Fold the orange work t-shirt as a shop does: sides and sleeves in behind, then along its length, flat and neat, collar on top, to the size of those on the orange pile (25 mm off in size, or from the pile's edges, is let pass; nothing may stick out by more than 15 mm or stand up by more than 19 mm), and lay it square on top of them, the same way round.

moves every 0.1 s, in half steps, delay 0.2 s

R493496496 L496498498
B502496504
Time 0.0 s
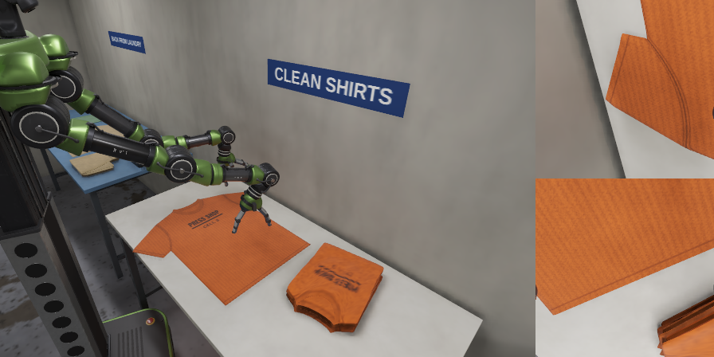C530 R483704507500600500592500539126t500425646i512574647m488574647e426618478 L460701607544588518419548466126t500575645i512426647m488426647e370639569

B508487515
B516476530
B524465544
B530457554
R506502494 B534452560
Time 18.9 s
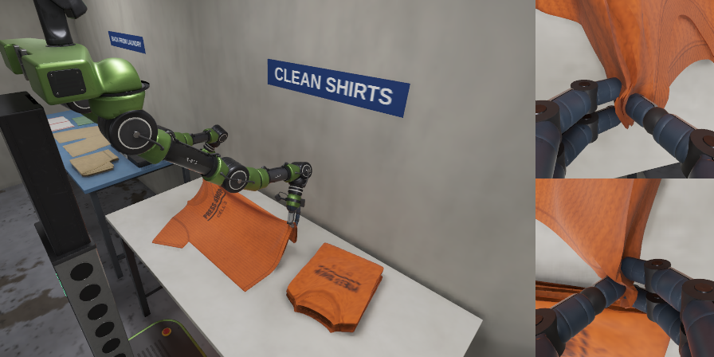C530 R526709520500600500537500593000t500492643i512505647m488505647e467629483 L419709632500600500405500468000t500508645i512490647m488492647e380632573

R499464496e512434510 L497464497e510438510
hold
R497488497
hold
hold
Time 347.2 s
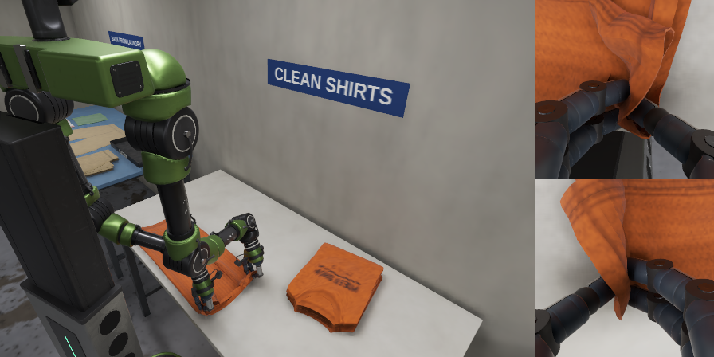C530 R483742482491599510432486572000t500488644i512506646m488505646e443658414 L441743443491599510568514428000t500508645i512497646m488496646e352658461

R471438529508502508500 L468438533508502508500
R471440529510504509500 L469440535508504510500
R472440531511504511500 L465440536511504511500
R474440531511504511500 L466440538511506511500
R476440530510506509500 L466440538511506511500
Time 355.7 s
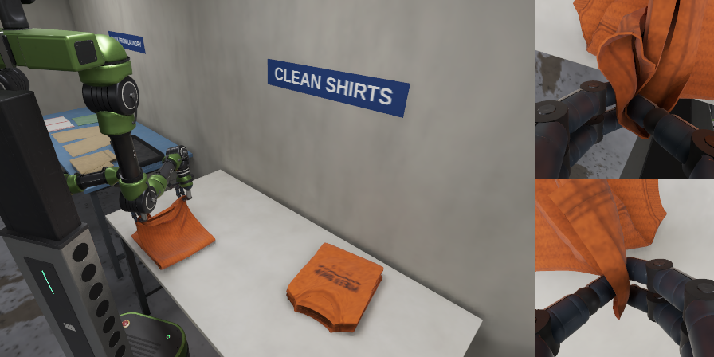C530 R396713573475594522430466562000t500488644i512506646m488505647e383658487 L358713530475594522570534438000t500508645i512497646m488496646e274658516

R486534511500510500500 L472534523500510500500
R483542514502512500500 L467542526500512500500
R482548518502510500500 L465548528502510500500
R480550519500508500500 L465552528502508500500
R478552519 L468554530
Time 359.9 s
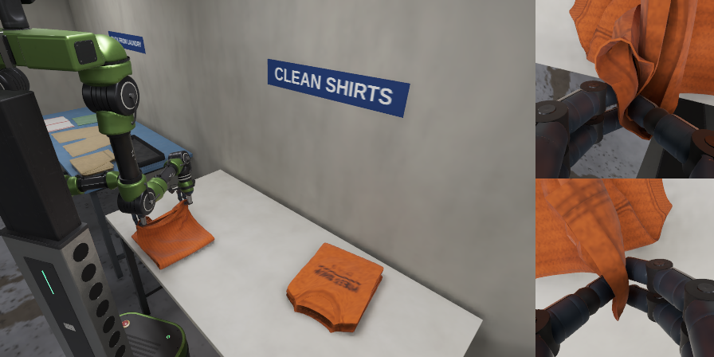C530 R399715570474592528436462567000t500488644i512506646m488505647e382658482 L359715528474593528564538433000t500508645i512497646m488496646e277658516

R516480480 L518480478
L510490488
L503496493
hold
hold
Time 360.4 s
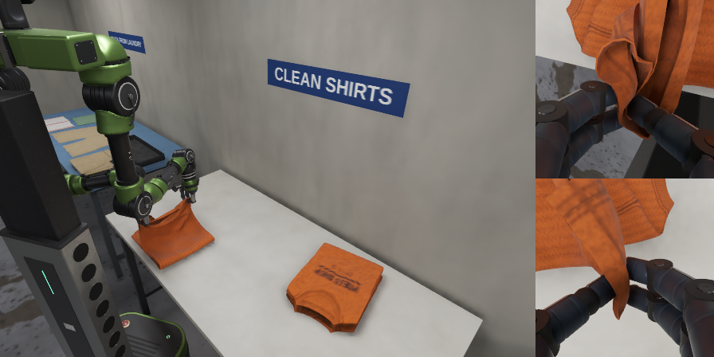C530 R403711566472591529437459566000t500488644i512506646m488505647e381658479 L364711523472592529563540433000t500508645i512497646m488496646e282658516

L498498498502500500500
hold
hold
hold
B500499500
B497494500
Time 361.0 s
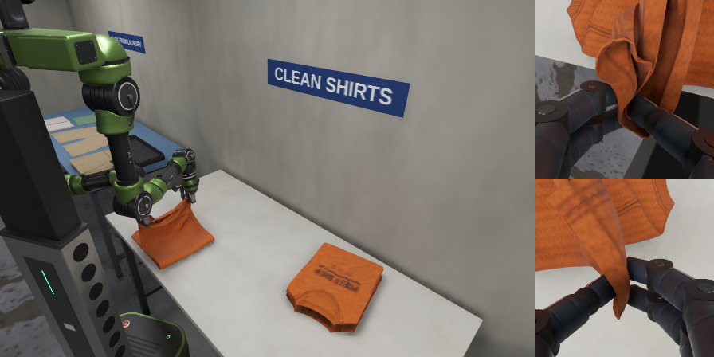C530 R403711566472591529437460566000t500488644i512506646m488505647e381658479 L364710523472591530563540434000t500508645i512497646m488496646e282658516

L500500498 B491486500
B485476500
B480466499
B475457499
B471450499
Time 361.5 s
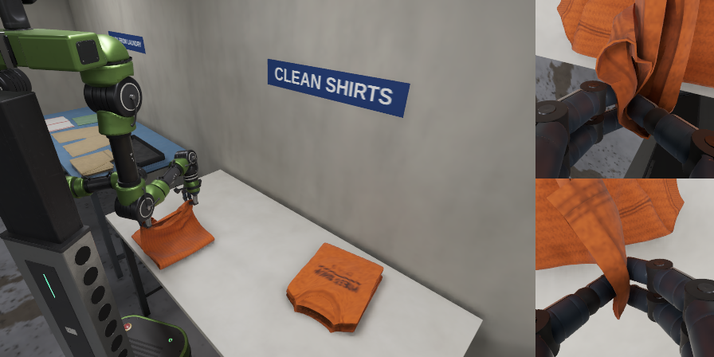C530 R410711558472592529437460567000t500488644i512506646m488505647e389658471 L370711516473592529563540433000t500508645i512497646m488496646e290658508

B468446499
B467444499
B466443499
B467445499
R498498498 B469448499
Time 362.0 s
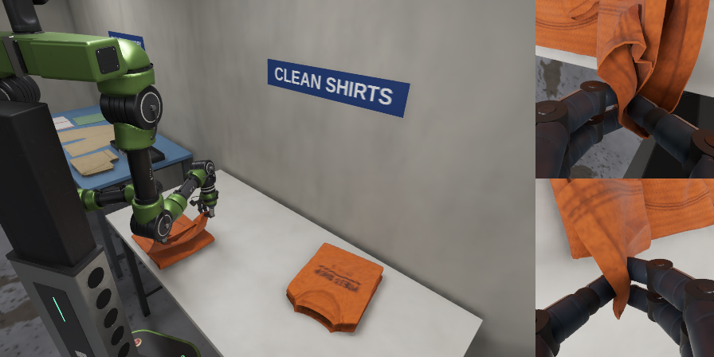C530 R434711533472591529437459567000t500488644i512506646m488505647e412658446 L395711490472591530563541433000t500508645i512497646m488496646e313658484

B473453499
B477460500
B482469500
B487479500
B494489499
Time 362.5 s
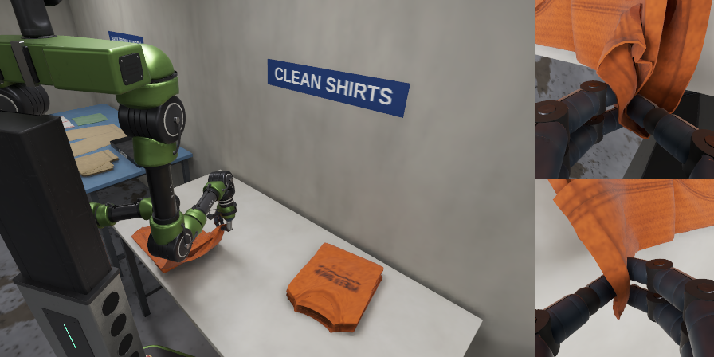C530 R453711512472591530438459567000t500488644i512506646m488505647e430658426 L414711470472591530562541433000t500508645i512497646m488496646e331658464

hold
hold
hold
hold
hold
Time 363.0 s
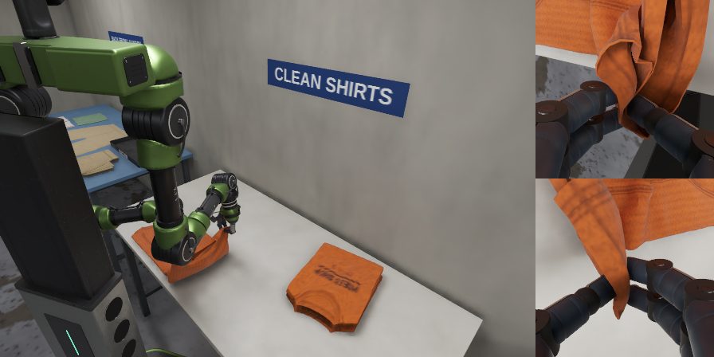C530 R454711511472592529438460567000t500488644i512506646m488505647e432658424 L415711469473592530562540433000t500508645i512497646m488496646e333658462

hold
hold
hold
hold
hold
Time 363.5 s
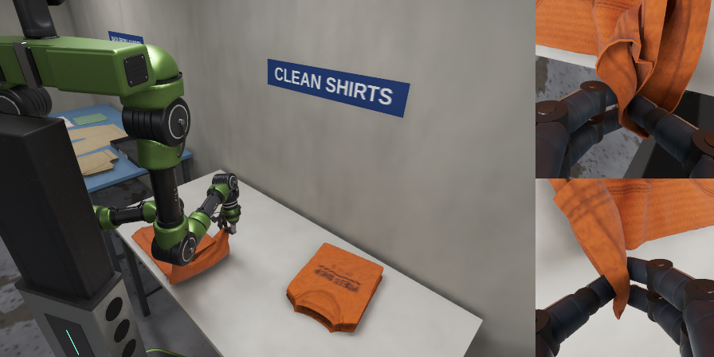C530 R455711510472591529438459567000t500488644i512506646m488505647e432658424 L416711468473591530562541433000t500508645i512497646m488496646e334658462

hold
hold
B499498500
B495490500
B488477501
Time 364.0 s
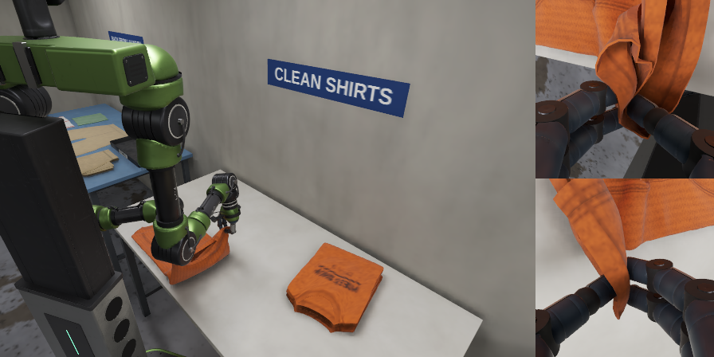C530 R455711510472591529438460567000t500488644i512506646m488505647e432658424 L415711468473591530562540433000t500508645i512497646m488496646e334658462

B483468501
B483468501
B488477501
hold
hold
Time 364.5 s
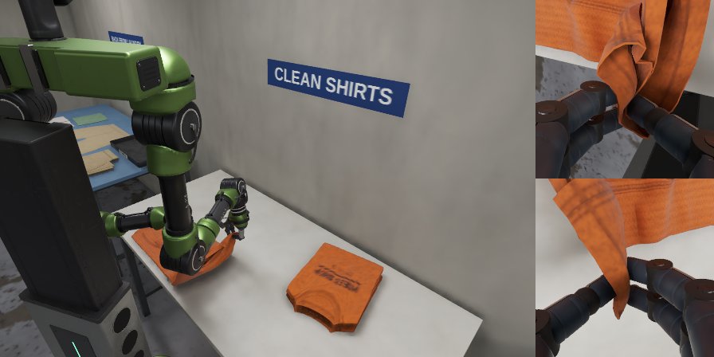C530 R467711498472591530438459567000t500488644i512506646m488505647e443658413 L428710456472591530562541434000t500508645i512497646m488496646e344658451

hold
hold
hold
hold
hold
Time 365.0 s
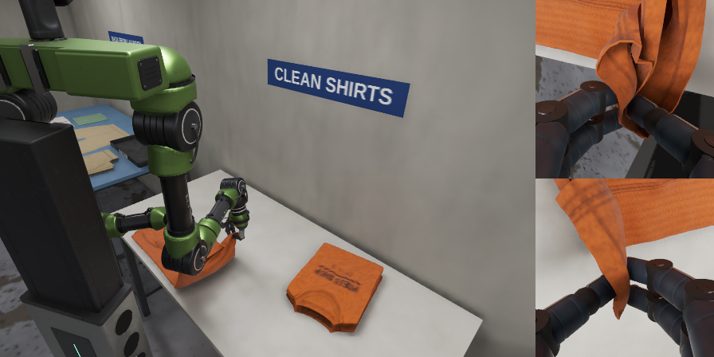C530 R464711501472592529437460567000t500488644i512506646m488505647e443658414 L425711459473592529563540433000t500508645i512497646m488496646e344658451

hold
hold
hold
hold
hold
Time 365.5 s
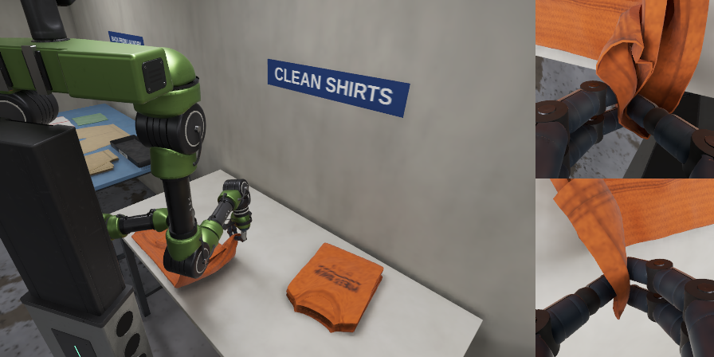C530 R466711500472591529437459567000t500488644i512506646m488505647e443658413 L427711457472591530563541433000t500508645i512497646m488496646e345658451

hold
hold
hold
hold
hold
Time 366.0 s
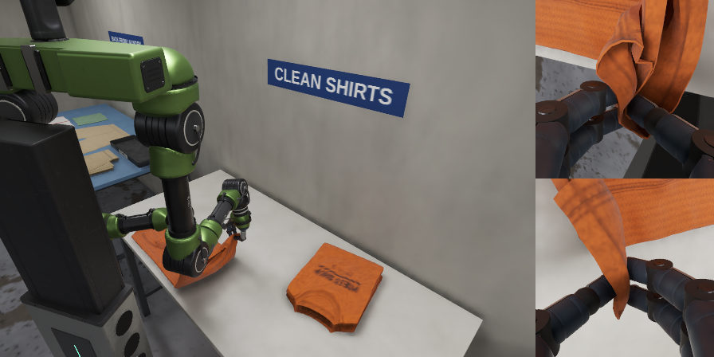C530 R466711500472591529437459567000t500488644i512506646m488505647e443658413 L426711457472591530563541433000t500508645i512497646m488496646e345658451

hold
B502504500
B507511500
B512520500
B517529500
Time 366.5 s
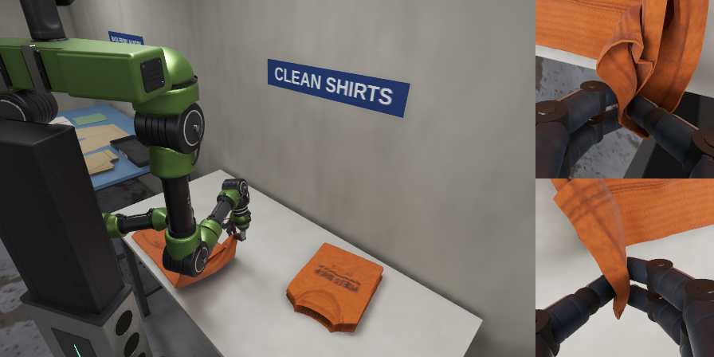C530 R465711501472591530438459567000t500488644i512506646m488505647e442658415 L425711458472591530562541433000t500508645i512497646m488496646e343658453

B522538500
B527545499
B531550499
B533554500
B534557500
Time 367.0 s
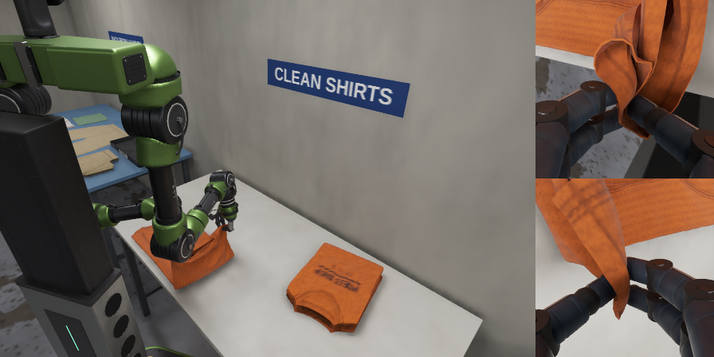C530 R448710519472591529437460567000t500488644i512506646m488505647e426658433 L408711477473591530562541433000t500508645i512497646m488496646e326658471

B535559499
B535559499
B534557500
B532554500
B529549500
